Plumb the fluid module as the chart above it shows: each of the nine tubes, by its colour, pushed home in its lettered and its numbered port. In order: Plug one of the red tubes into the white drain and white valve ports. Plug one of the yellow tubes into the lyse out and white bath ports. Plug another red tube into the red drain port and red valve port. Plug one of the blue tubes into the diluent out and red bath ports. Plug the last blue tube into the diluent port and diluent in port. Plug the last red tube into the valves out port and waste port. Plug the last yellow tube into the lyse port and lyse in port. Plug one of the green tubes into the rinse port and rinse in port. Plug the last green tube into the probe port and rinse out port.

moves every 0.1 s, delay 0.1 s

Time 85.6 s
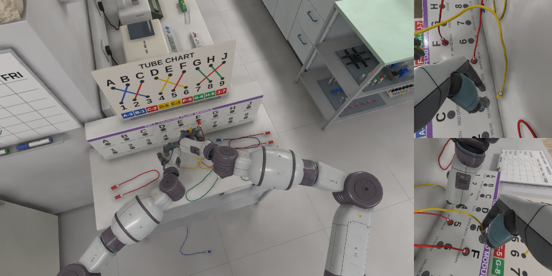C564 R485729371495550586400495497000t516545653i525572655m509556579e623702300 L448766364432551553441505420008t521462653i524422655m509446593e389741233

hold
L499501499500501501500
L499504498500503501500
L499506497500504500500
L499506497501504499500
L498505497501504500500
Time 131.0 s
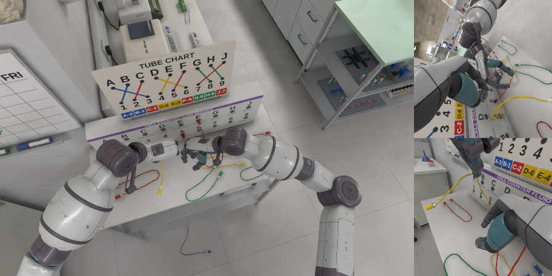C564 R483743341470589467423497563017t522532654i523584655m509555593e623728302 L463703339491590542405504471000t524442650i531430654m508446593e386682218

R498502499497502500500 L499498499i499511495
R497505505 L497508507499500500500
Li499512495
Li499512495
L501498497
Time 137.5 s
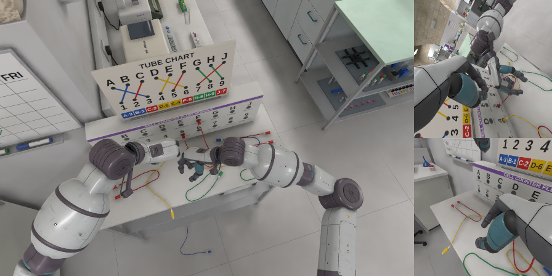C564 R481742330467587463425500566017t522532654i523584655m509555593e624729302 L464695334492591542404505472000t523443650i531430653m508446593e386680217

R509508479
R508510470e516501494
R502508468
R494504471
R489502479
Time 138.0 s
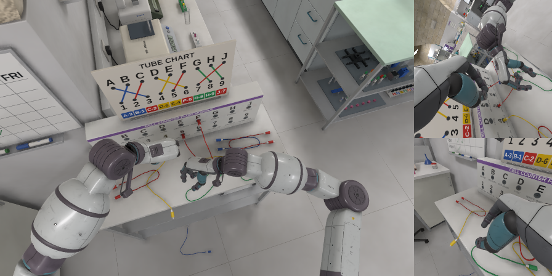C564 R483746320467587463425500566017t522532654i523584655m509555593e629729300 L464695334492590542404505472000t523443650i531430653m508446593e386680217

R491501489
hold
R500500500
hold
R501500499500500501500
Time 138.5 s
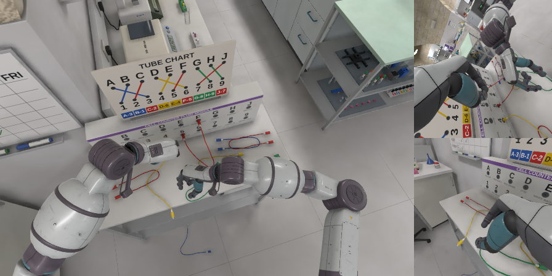C564 R480746314467587463425500566017t522532654i523584655m509555593e627729301 L464695334492591542404505472000t523443650i531430653m508446593e386680217

R505503495499500506500
R511507491497501513500
R517510488496502519500e542531478
R520511486495503522500e545533473
R516509482495502522500e539531473
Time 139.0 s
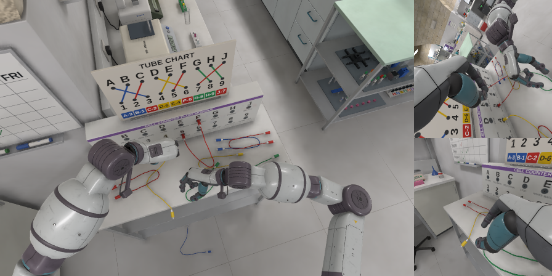C564 R483748311454580461427491567017t522532654i523584655m509555593e637737296 L464695334493591542404505472000t523443650i531430653m508446593e386680217

R508506479495502520500
R497500477497501513500
R490496479
R490494487
R495498495
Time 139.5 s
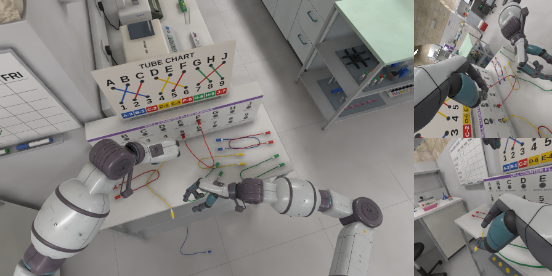C564 R484749300434563459433476570017t522532654i523584655m509555593e647748288 L464695334492590542404505472000t523443650i531430653m508446593e386680217

hold
hold
hold
hold
R512495504508498497500t500506500i501495500 L500501498500498500500t498518504i493493502
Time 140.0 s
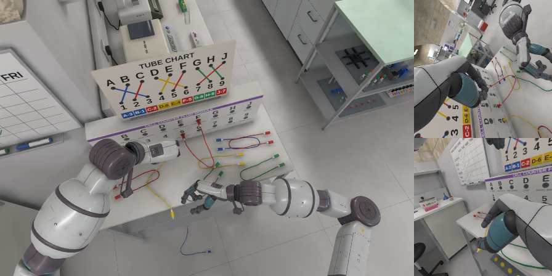C564 R483748300434563459433476570017t522532654i523584655m509555593e647748288 L464695334492591542404505472000t523443650i531430653m508446593e386680217

R526489508517495494500i501494500 L500502496501495500500t498522503i493489501e496502495
R536483511524494492500t500503499i500497499 L500503492501492500500t499523503i494486502e493507493
R539483510526493491500t500506499i500494499m500500499 L501503489501489501500i497490500e493507493
R539483511527493491500t500501500i500499500m500499500 L500505488502486501500t500506500e492506490
R540483512527493491500m500500501 L500506487502484501500e492502487
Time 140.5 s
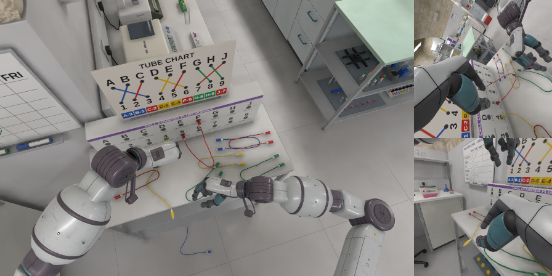C564 R496744304444579475425465556009t522538653i523579654m509555593e656739284 L464696331488590542408505462014t521466653i524417655m508446593e384682215

R540484511527493491500m500500501 L499509484502481501500e492503487
R539484512527493491500 L500510482502478502500e495507495
R537487514527492491500 L500512482502475502500e496508498
R534489518527492490500 L500514482501474502500e500499499
R532491521527493490500 L500515483501473502500e503498504
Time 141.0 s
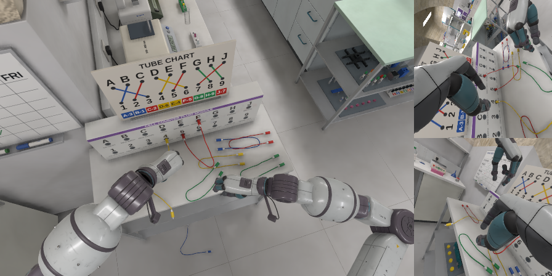C564 R519736312460590515413457523008t522538653i524578655m509554593e670729272 L463701322470588537430505429017t521468653i523415655m508446593e381684210

R530492523527493491500 L500514483501473502500e506498510
R529493525527493491500 L500516484500473502500e509494513
R529494526527493491500 L500516485500473502500e512487513
R529494526527493491500 L500518486499473502500e515486516
R530495526527494491500 L499520486499473502500e517486518
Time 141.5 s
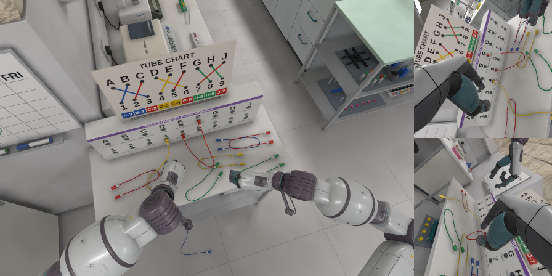C564 R535732326470580552405469494008t522538653i524578655m509554593e678727264 L462709313454587520470505405017t521468653i523415655m508446593e385681216

R529495527527494491500 L499521487498473502500e518487520
R528495526526493491500 L499520488498472501500e519489522
R525496523523494492500 L499522489498472501500e520487521
R521497519519496494500 L499523490498473501500e521488521
R512499510511498496500 L498523490498473500500e519492520
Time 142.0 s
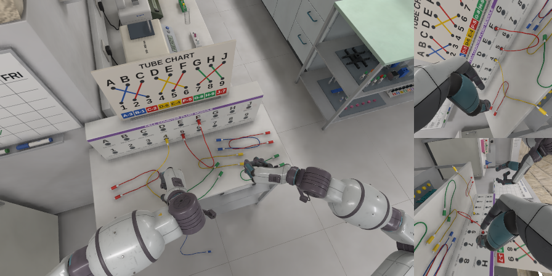C564 R549728339473555579404491474008t522538653i524578655m509554593e684726255 L461719306450586495517504402017t521468653i523415655m508446593e394675225

R505499504505499498500 L498524490499473499500e519497521
L497525491499473499500e519491517
R499500500 L497527491498473499500e519491516
L497526492499473499500e517492514
L498528492499473498500e517493513
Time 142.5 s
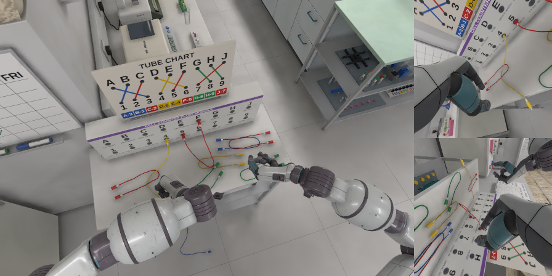C564 R551727341473550582404495472008t522538653i524578655m509554593e685726254 L460732300460587472560502420017t521468653i523415655m508446593e402672233

L498528493500473498500e516490510
L497529493501473498500e515493510
L498529493502474498500e510500510
L497530494502474498500e506506510
L498532494502474498500e508500508
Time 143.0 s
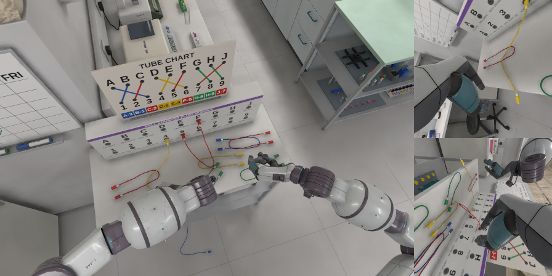C564 R551727341473550582404495472008t522538653i524578655m509554593e685726254 L459745296478589460588501452017t521468653i523415655m508446593e407670237

L498532495502474498500e507500507
L498530495503475498500e502506506
L498529495503477499500
L498527496503480499500
L499524497503482499500
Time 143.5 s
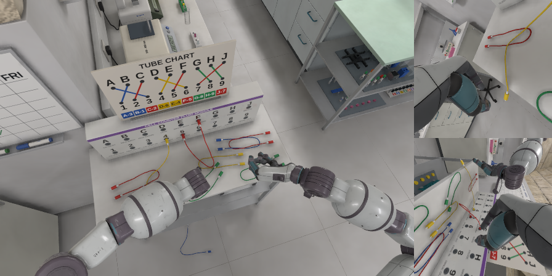C564 R551727341473550582404495472008t522538653i524578655m509554593e685726254 L459762293500592460600499498017t521468653i523415655m508446593e409675241

L499521498503485499500
L500517498502488500500
L500513498502491500500
L500509499501494500500
L500504500501497500500
